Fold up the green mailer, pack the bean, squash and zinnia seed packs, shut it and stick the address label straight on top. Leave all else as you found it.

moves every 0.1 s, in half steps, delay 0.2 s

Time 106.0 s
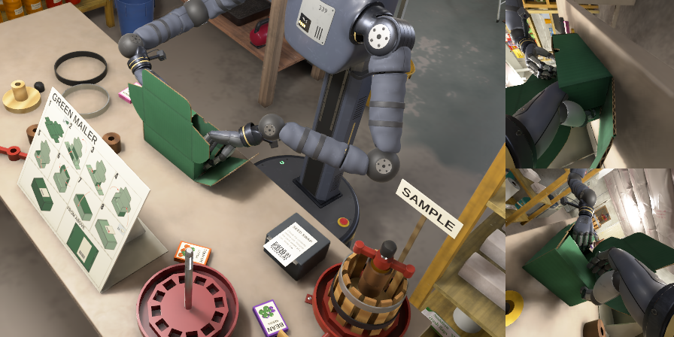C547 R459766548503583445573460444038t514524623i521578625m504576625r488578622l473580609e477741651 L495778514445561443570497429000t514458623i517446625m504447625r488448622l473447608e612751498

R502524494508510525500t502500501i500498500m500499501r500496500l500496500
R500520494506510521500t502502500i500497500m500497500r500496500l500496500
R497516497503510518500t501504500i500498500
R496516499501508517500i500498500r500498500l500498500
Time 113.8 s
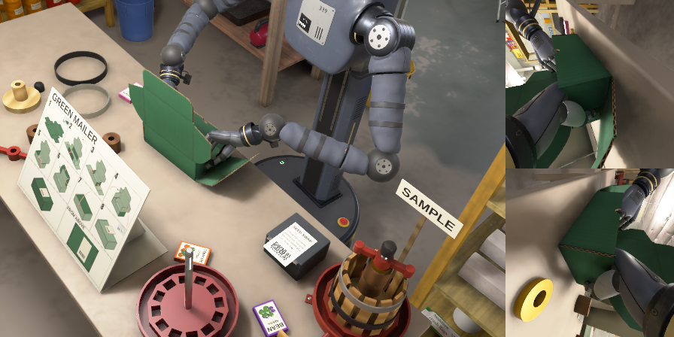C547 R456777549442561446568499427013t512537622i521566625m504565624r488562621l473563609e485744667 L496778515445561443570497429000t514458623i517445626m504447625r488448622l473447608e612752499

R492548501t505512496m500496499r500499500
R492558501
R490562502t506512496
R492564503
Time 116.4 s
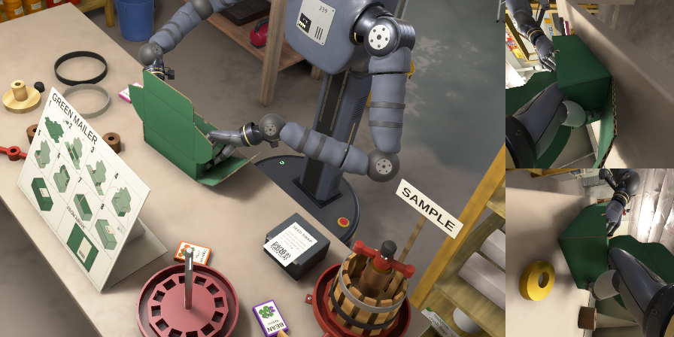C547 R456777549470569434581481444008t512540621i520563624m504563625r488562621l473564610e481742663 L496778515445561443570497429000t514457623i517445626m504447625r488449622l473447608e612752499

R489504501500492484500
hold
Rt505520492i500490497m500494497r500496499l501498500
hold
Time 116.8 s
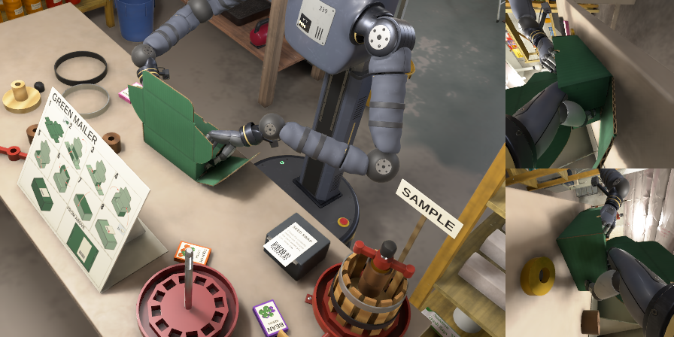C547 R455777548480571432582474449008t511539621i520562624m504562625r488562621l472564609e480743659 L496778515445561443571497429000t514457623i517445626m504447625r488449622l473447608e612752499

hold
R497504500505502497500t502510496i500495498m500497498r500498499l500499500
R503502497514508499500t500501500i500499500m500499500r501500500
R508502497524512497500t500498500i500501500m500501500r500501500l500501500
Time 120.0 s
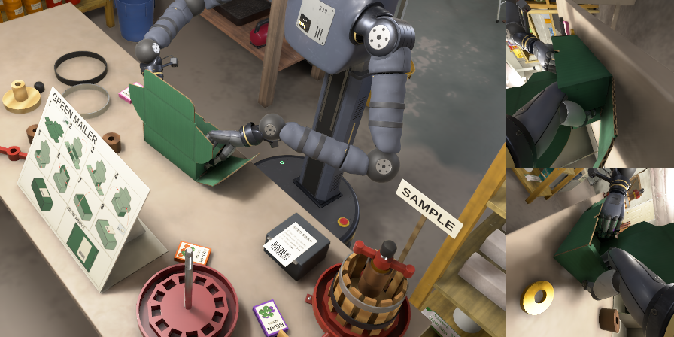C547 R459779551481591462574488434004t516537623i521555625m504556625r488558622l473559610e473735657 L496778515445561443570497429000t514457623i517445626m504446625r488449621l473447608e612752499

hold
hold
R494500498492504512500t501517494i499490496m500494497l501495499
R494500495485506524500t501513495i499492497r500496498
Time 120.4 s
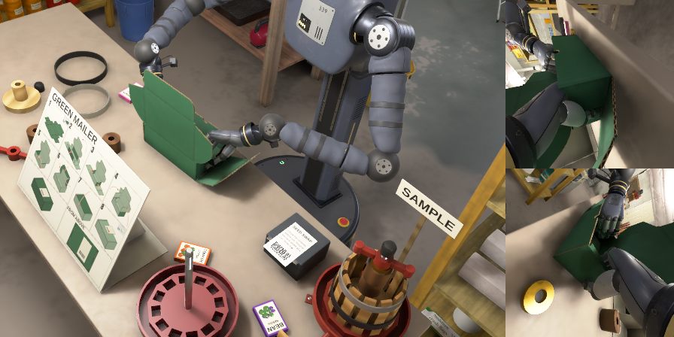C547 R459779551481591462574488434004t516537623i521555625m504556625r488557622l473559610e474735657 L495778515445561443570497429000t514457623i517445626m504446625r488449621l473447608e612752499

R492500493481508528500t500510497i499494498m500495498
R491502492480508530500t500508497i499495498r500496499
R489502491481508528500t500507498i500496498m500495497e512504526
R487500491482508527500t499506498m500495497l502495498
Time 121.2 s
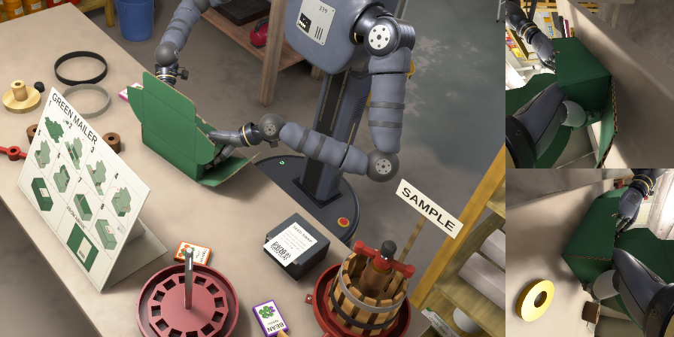C547 R458779549451571449571499430006t516536623i521556624m504557625r487558622l473558609e478737665 L495778514446561442571497430000t514457623i516445626m504447625r488450621l473447608e612752499

R488526495l500498499
R487532497i500498500m500496498
R489538498t500507498i500497499m500498499r500497499l498500500
R489540498t500508498i500496499m500497499
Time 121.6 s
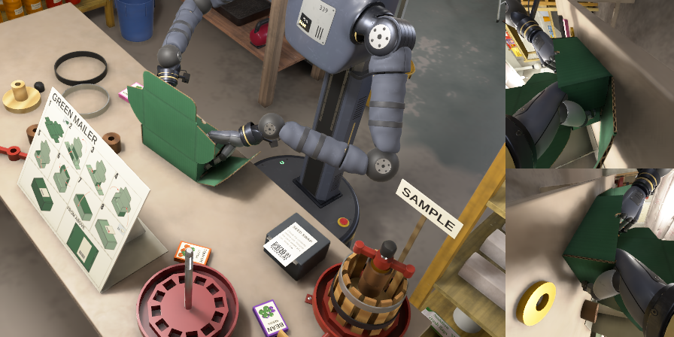C547 R457780548449569449570499429006t516535623i521556624m504557625r487558622l474557609e479738665 L495778514446561442571496430000t514457623i516445626m504447625r488450621l473447608e612752499

R489542498t501508498l499500500
hold
R489542498
hold
hold
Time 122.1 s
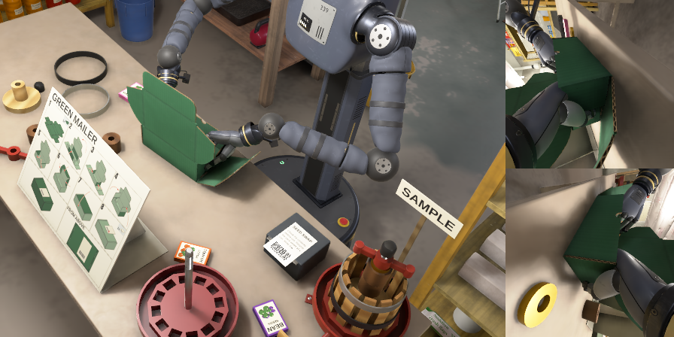C547 R457780548449569449570499429006t515536623i521555625m504557625r487558622l473558609e479739665 L496778514447561442571496430000t514457623i516445626m504447625r488449621l473447608e611752499

R484530489490500515500t502515495i499492497m500494498
R480520480487502518500t503524490i499487495m500492497r501495498l500498500
R482514482487504518500t503525489i499486494m500491497
R483512486t503526488i498485494 Lt503479491i503516494m500505498
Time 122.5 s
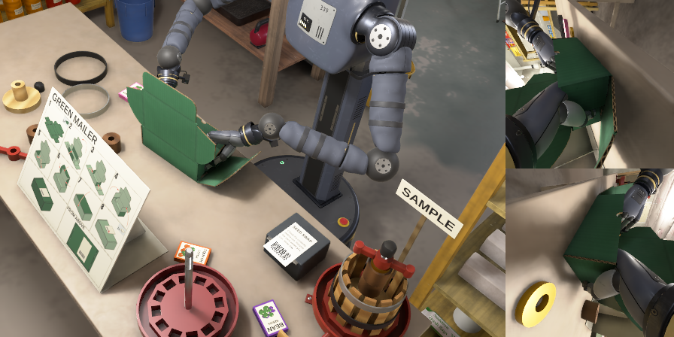C547 R457780548448568449570501429005t515536623i521556625m504557625r487558622l473558609e479739664 L496778514447561442572496430000t514457623i516445626m504447625r488450621l473447608e611752499

R485510490m501490496 Lt501492497i501505498m500502499r500501500
R484510491490506512500l499497499 Lt500501500i499499500m500499500r500499500l500499500
Lt500502500i499498500m500497500r500497500l500498500
R484512491 Lt500502500i499497500m500496500r500495500l500496500
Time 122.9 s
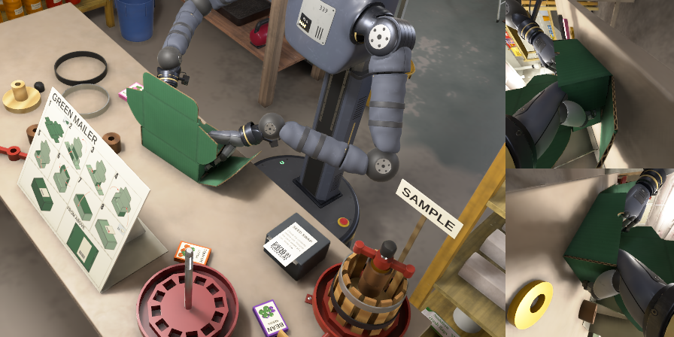C547 R457780547447567448571502429004t516537623i520556625m504557625r488558622l473558610e479739664 L496778514446561442571496430000t514459624i517444626m504447625r488450621l473447608e612752499

Lt501503500i499496500m500495500r500494500l500495500
Lt501506500i501496499m500494500r500492500l499492501
Lt502507500i503497499r500492501l500493501
Lt501505501
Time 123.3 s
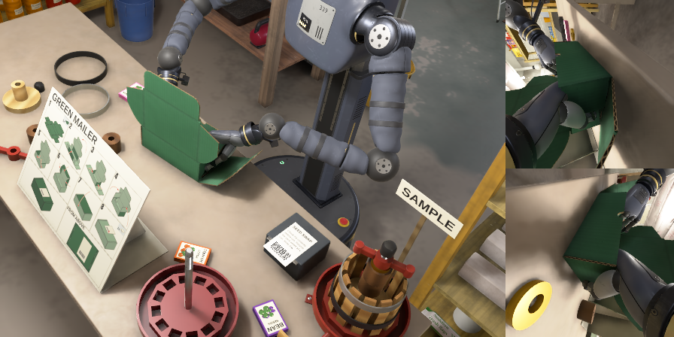C547 R457779546446565447571501429004t515537623i520556625m505557625r488559622l473558609e479739664 L496778515446561443571497429006t514463624i516440626m504442625r488445621l473442608e612752499

Li503500500
L499518489t500503500i502497500m500496500r500496500l500496500
L499500486496492505500
L499478486500482506500t500503500i501496501m500496501r500496500l500496500
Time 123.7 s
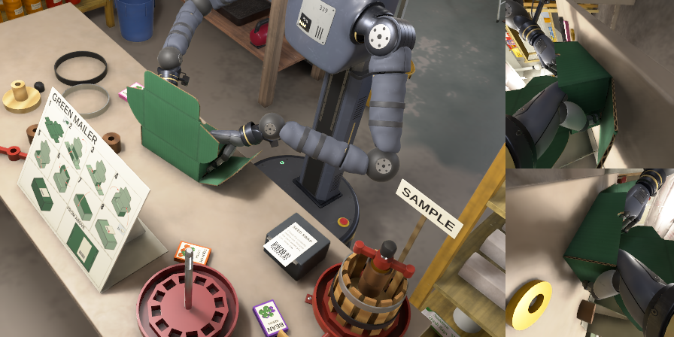C547 R457779546446565447571501429004t515537623i520556625m505557625r488559622l473558609e479739664 L496778515446562443571497429015t515469625i520438625m504439625r488438622l473436609e612752499

L499460492506482502500t500506500i501494500m500494500r500494500l500494500
L501450496511484496500m500495500
L504448498518490489500
L506450500524496484500t500502500
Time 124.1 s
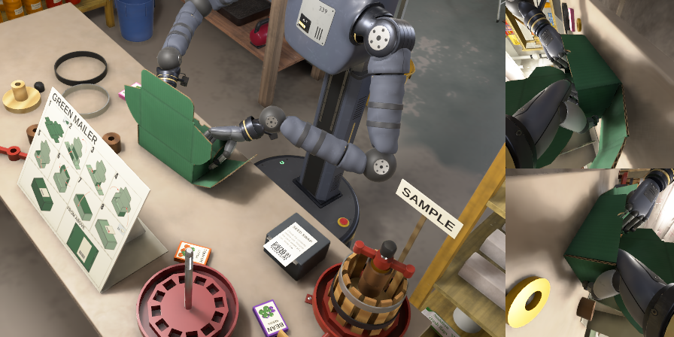C547 R455779546444565448569502428004t515536623i519555625m505556625r488557622l472557609e479740664 L497772513453564439578499438026t515473624i521432625m504432625r488432622l473430609e611754501

L506454500528500479500
L508456499530502478500t500503500i500498500m500498500r500498500l500498500
L514458496528500479500
L521460491528500479500
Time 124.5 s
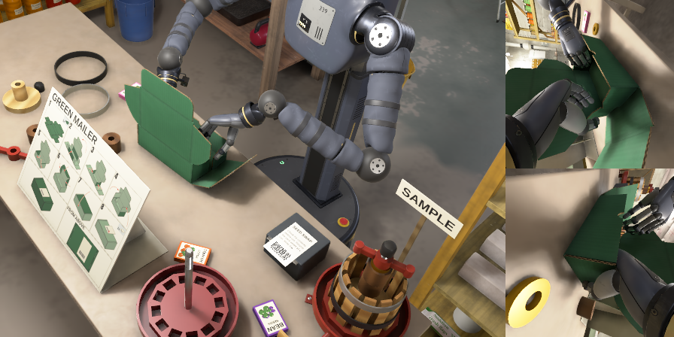C547 R455779546443564448569502427004t515536623i519555625m505556625r488557622l472557609e480740664 L499762514464579451580500440031t515476624i521430625m504430625r488430622l473428609e605749496

Rr500497499l501499500 L527464484530500478500
L532470478530500478500t500502500i500497500m500497500r500497500l500497500
L536478473528498479500
L540486471527496484500l500498500
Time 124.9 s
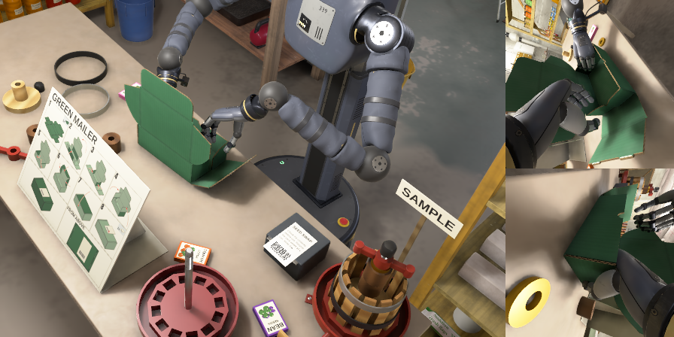C547 R455779546443564448569502427004t515536623i519555625m505556625r488557622l473557609e480740664 L505754512477592470580500440035t515478624i521428625m504428625r488428622l473426609e602743490

L547496464525488495500
L553508456523480507500
L557518452522474511500
L557522452521474513500
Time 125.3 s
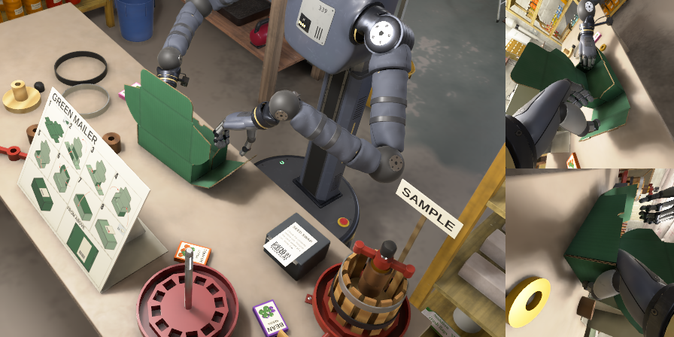C547 R455779546444565449569502427004t515536623i519555625m505556625r487557622l473557609e480740664 L516752506485598487584506445039t515480624i521426625m504426625r488425622l473423609e609739486

L556524453521474513500
L556524453519474511500
L557524452519474511500
L553522453519476511500
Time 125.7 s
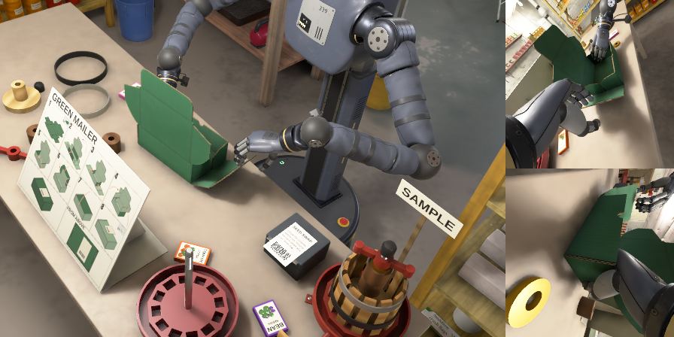C547 R455779546443564448569502427004t515536623i519555625m505556625r487557622l473557609e480740664 L528756497477597500591522465039t515480624i521426625m504426625r488425622l473423609e633737490

L532516472512484508500
L509508489
hold
hold
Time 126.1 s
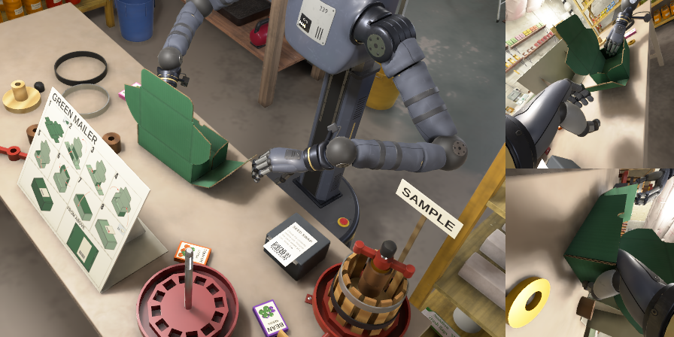C547 R455779546443564448569502427004t515536623i519555625m505556625r487557622l473557609e480740664 L537759490469595506593532481039t515480624i521426625m504426625r488425622l473423609e650733495

hold
hold
L469534497502502501500
L442562497502504504500
L429550513502506504500
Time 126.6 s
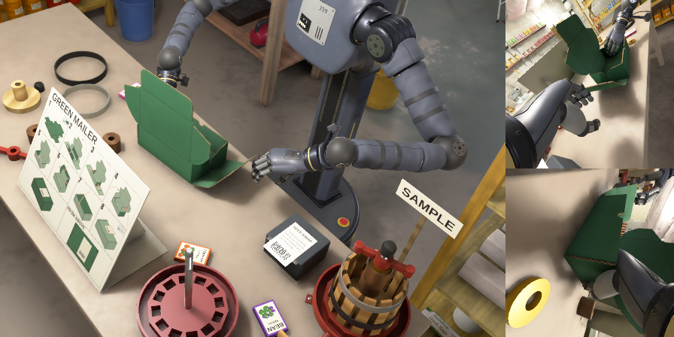C547 R455779546443564449569502427004t515536623i519555625m505556625r487557622l473557609e480740664 L537759490470595506593531480039t515480624i521426625m504426625r488425622l473423609e650732496

Rm500492497 L429518531500510503500
Rm500491496r501495498 L432484539493516505500
L436462538491520508500
L438456536491522513500
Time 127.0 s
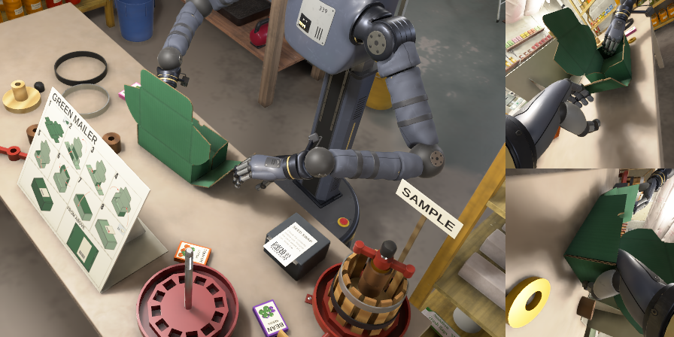C547 R455779546443565449569502427004t515536623i519555625m505556625r487557622l473557609e480740664 L524768493467594509591534476039t515480624i521426625m504426625r488425622l473423609e637743496

L439464534494524519500
L451478526497522519500
L462490517498516517500
L469496515500514516500
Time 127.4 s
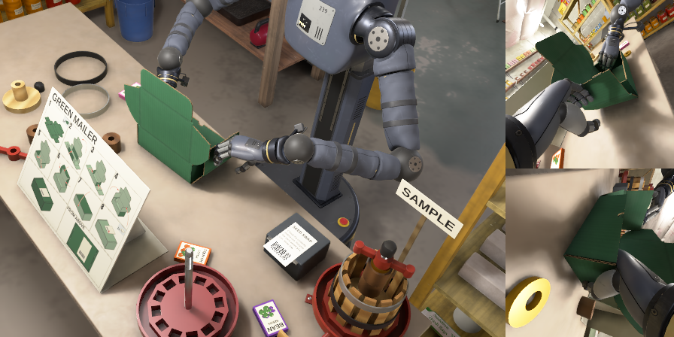C547 R455779546443564449569502427004t515536623i519555625m504556625r488557622l473556609e480740664 L511759501460591509582540459039t515480624i521426625m504426625r488425622l473423609e624746494

L470496514501516514500
L464498514500520518500
L460504516500524524500t500502500i499497501m500498500r500499500l500498500
L460516516503522527500
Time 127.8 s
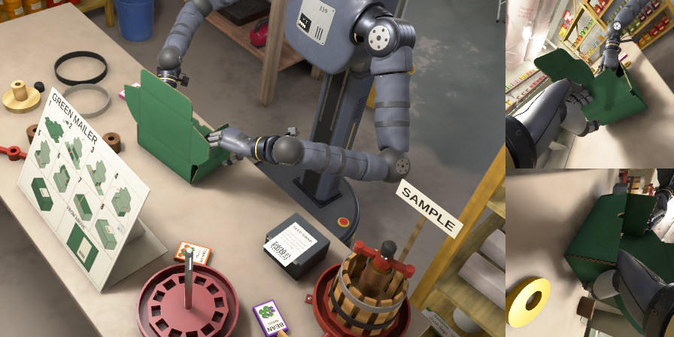C547 R455779546443564449568502427004t515536623i519554625m504556625r488557622l473556609e480740664 L503757505451586514571549449039t515480624i521427625m504426625r488425622l473423609e617749496

L464524514503516527500t500505500i499494501m500496500r500496500l500496500
L472524511497506516500i500494500
L482520508489498498500i500494500
L486516507484496491500l500499500
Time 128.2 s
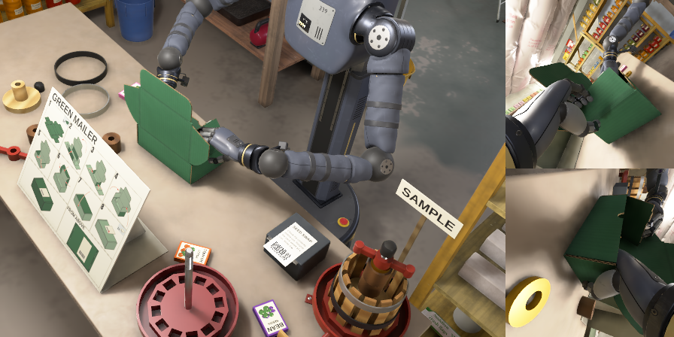C547 R455779546443565449568502427004t515536623i519554625m504556625r488557622l473556609e480740663 L495759509438575524552562440043t515482624i520424626m504423625r488424622l473421609e608754502

L486514507485496490500
L490510505491496492500i501498500
L494506500i501499500
L498506499498500499500
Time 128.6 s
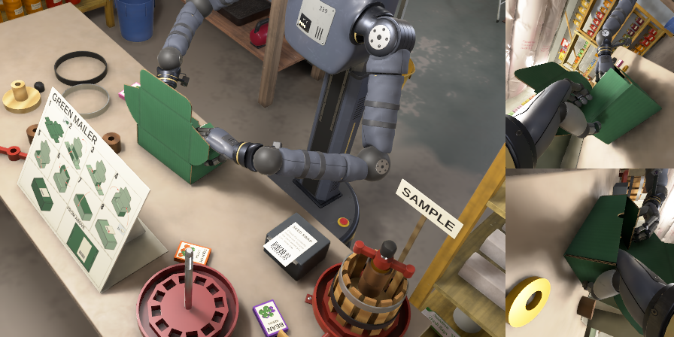C547 R455779546443565449568502427004t515536623i519554625m504556625r488556622l473556609e480740663 L492762511440579516554554436050t515485624i520419626m504421625r488421622l473419609e607754501

Li501501500
hold
L493510502494498495500t500503500i501499500m500497500r500497500l500497500
L485520508482496484500
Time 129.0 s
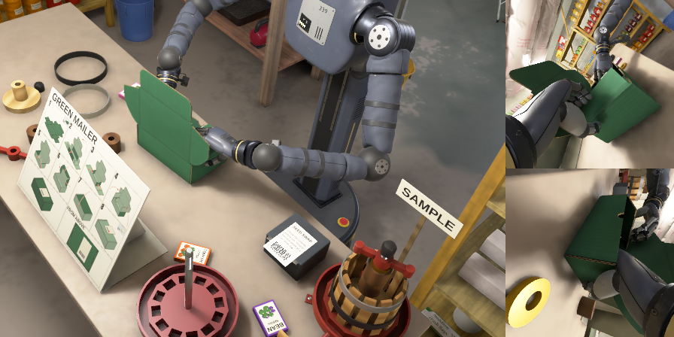C547 R455779546443565449568502427004t515536623i519554625m504556625r488557622l473556609e480740663 L492762511441579514555552435050t515485624i521418626m504421625r488421622l473419609e607753501

L481526510474492478500t500504500i500498500m500496500r500496500l500497500
Rr500497499l500499500 L484526510474490475500
L491528511475488476500t501499500i500501500m500501500r500501500l500501500
L495528506477488478500i500502500
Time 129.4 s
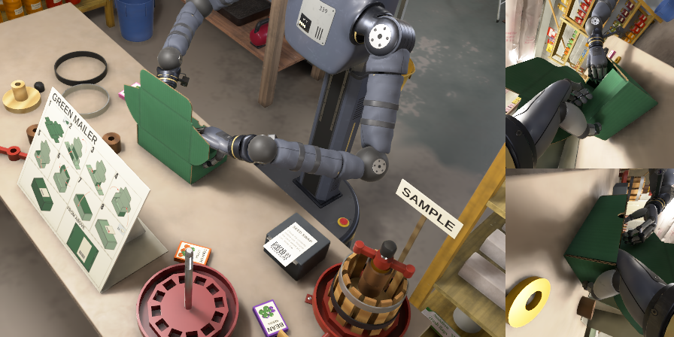C547 R455779546443565449568502427004t515536623i519554625m504556625r488557622l473556609e480740663 L490766512448586503562539432055t514488624i522417625m504418625r488418622l473416609e604751499

L497526503480490480500t500495500i500499500m500505500r500505500l500504500
L500524500483490483500t500492500i500503500m500501500l500504500
L501522498485492484500r500503500
L501522498488494487500t501493499i500505500m500501500r500504500l500504500
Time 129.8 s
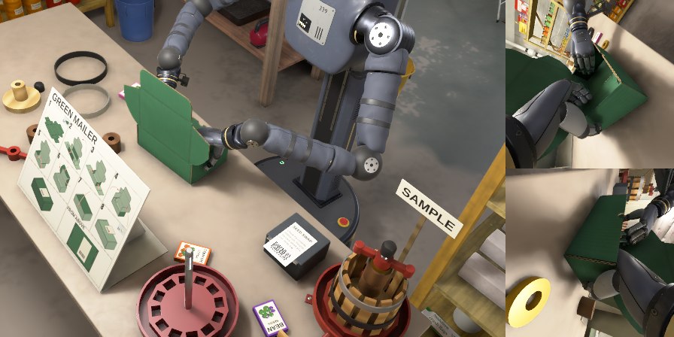C547 R455779546443565449568502427004t515536623i519554625m504556625r488557622l473556609e480740663 L490771513463592484572517433053t515487624i521418625m504420625r488419622l473417609e599750498

L503522497489496491500t501495499i500505500m500503500r500504500l500504500
L505520494492496493500t501495500i500504500r500504500l500504500
L504518493495498496500t500496500i500504500m500503500r500503500l500503500
L505516491t500496500m500503500r500503500l500503500
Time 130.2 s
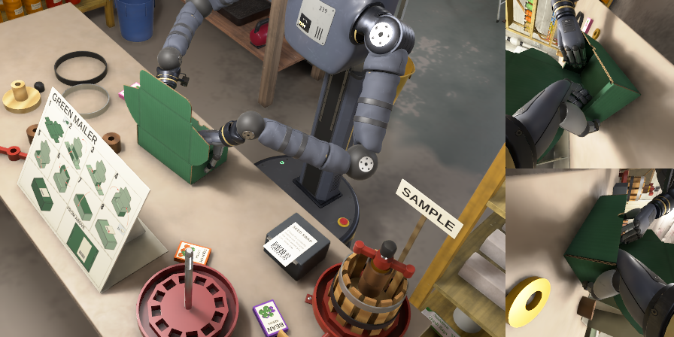C547 R455779546444565449568502427004t515536623i519554625m504556625r488557622l473556609e480740663 L491775512473592473577504436042t515479624i521422625m504421625r488424622l473422609e597750498

L507516492497500500500t500497500i500504500m500503500r500503500l500503500
L508516497496500499500t500497500i500504500m500503500r500503500l500503500
L508514499t500497500i500504500m500503500r500503500l500503500
L504508498500500500500t500495499i500505500m500503500r500503500l500503500
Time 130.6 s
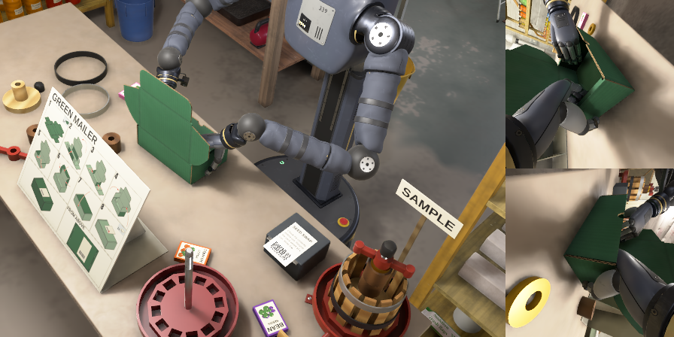C547 R455779546444565449568502427004t515536623i519554625m504556625r488557622l473556609e480740663 L493778511474592470578502437034t515475624i520426625m504425625r488428622l473426609e598750498

L502506494503502503500t500494498i501506499m500504499r500502499l500503500
L502506494505502504500t500494498i501507499m500504499r500502499l500503500
L504504493505504507500t500494499i500508499m500504500r500502499
L504504493506506508500t500494499i500508499m500504500
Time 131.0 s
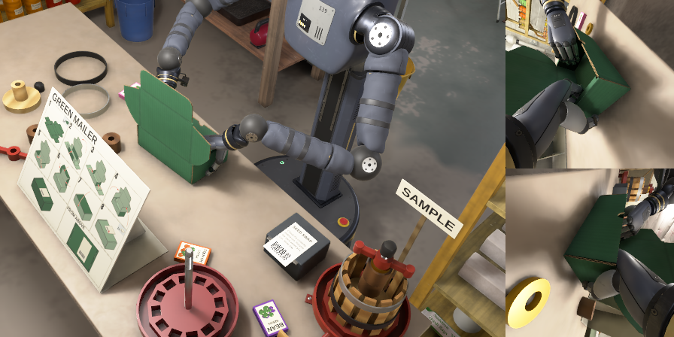C547 R455779546444565449569502427004t515536623i519555625m504556625r488557622l473556609e479740663 L494779511473591470577502437027t516470623i520427625m504428625r488430622l473430609e600751499

L502504494506506508500t500493498i500508498m500504499
L501504493506504508500t500492498i500510498m500506498l500502500
L501504493506502505500t501491498i500511498r500502500
Lt501490498
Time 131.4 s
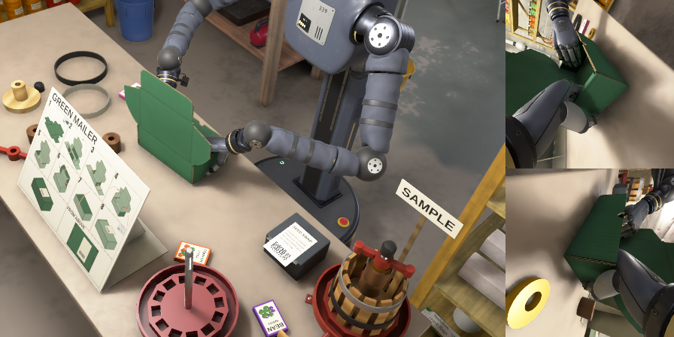C547 R455779546444565448569502428004t515536623i519555625m504556625r488557622l473556609e479740663 L494779511467591475575509434024t516467623i520428625m504429625r488431621l473432609e604751498

Lt501489497i500512497m501507498r500503499
Rr500496498l501498499 Lt501488496i500513497m501508498
Lt501487496i500514497r500504499l500501500
Lt501486496i500514497m500508498r500503500
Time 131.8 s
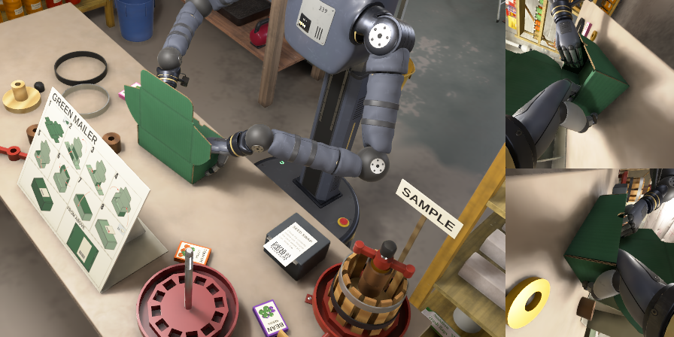C547 R455779546444565448569502428004t515536623i519555625m504556625r488557622l473556609e479740663 L494779511464591477574512434022t516466623i521429626m504429625r488431622l473434609e605751498

Lt501485495i500515497
L500502497503502503500t501483494i500515496m500508497r500503499l500501500
L498500499506504508500t501482493m500508497r500504499
L498500499509506511500t501481493i499514496m500508498l500502500
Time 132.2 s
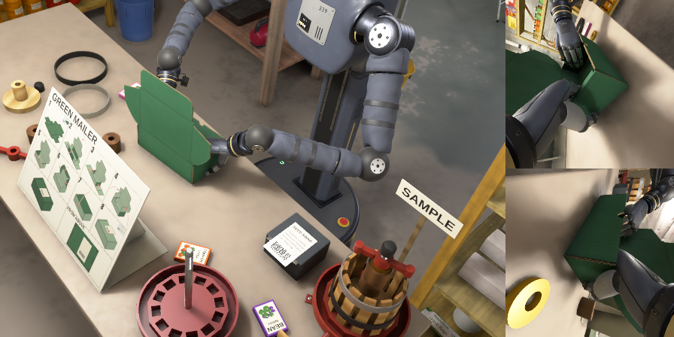C547 R455779546444565448569502428004t515536623i519555625m504556625r487557622l473556609e479740663 L495779511464591477574512434019t516465623i521432625m504432625r488433622l473434609e605751498

L498496499511508515500t501484495i499511497m500506499
L498496499511508515500t501484494
L498496499511506512500t502482493i500510497m501505498r500503500l500503499
L496496499508506509500t502480491i500511496m501505497
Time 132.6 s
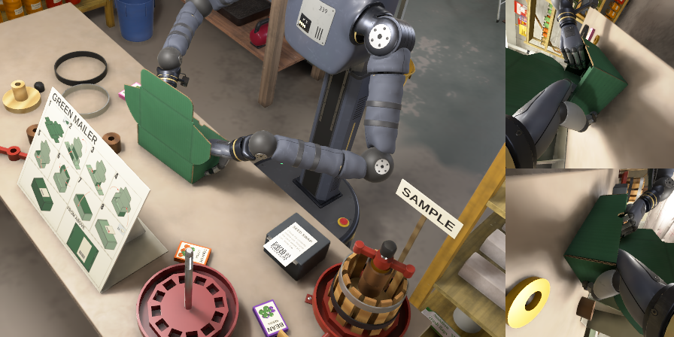C547 R455779546444564448569502428004t515536623i519554625m504556625r487557622l473556609e479740664 L495779510457589484570521432012t516463622i520436625m504436625r487435621l472435610e608751498

Rl500499500 L496496499506504508500r501504499l501504499
Lm500504498r501504499
L497496500i500509497
hold
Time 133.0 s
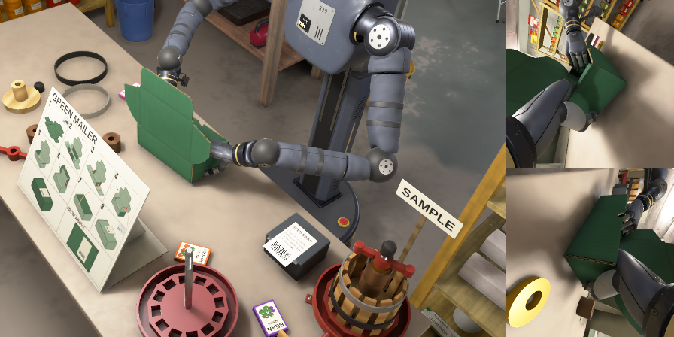C547 R455779546443564448569502428004t515536623i519554625m504556625r487557622l473556609e480740664 L495778510452587490566529430009t516462622i520439624m505438624r488437621l472435609e610750497

hold
hold
L497498503498500499500t501488496i500504499m500501500r500502500l500502500
L496500505494496492500t500499500i500501500m500501500r500501500l500501500
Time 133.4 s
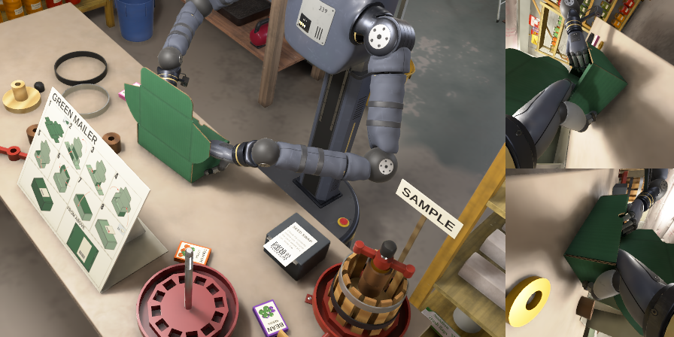C547 R455779546443564448569502427004t515536623i519554625m504556625r487557622l473556609e480740664 L495778510452587490566528430009t515462622i520439624m504438624r488438621l473435609e610750497

L492504506490492487500t500502500i500499500m500499500r500499500l500498500
L491508508487490481500t500500499l500499500
L492510506483488477500t500498499
L495510503483488477500i500502500m500501500
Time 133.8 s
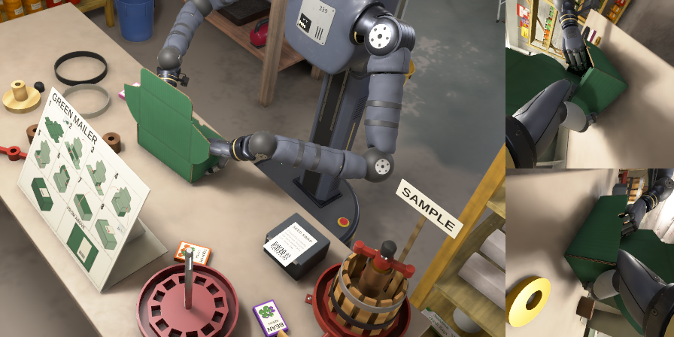C547 R455779546443564448569502427004t515536623i519554625m504556625r487557622l473556609e480740664 L494778511459590482571519432013t515466623i520439624m504438624r488437621l473435609e608750497

L496506502489492485500t501496499i500502500m500501500
hold
Lt502495499
Lt501504502i501500502m500501502r499503500l500505500
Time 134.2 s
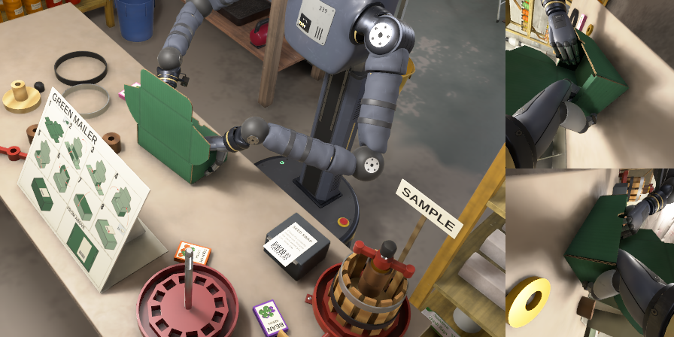C547 R455779546443564449569502427004t515536623i519554625m504556625r487557622l473556609e480740663 L494779511472591471577503436013t514467623i520440624m504438624r488437621l473434609e601750498

Lt501505502m500502502r499504500
Li500502501m500503501r500504500l500506500
Li500506500m500505500r500505500l500506500
Lt500501500i500506500m500506500r500505500l500506500
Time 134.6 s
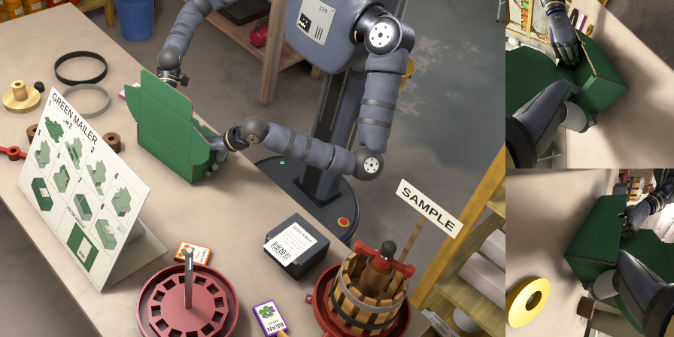C547 R455779546443564449569502427004t515536623i519554625m504556625r487557622l473556609e480740663 L494779511472591471577503436016t515470624i521440626m504439626r487440621l473439609e601750498

Lm500505500r500505500l500506500
Lt500492499i500504498m500501499r500501500l500503500
Lt502481494i499509495m500503497r501503499l500502499
Lt503471489i499515493m500506496r501504498l501502499
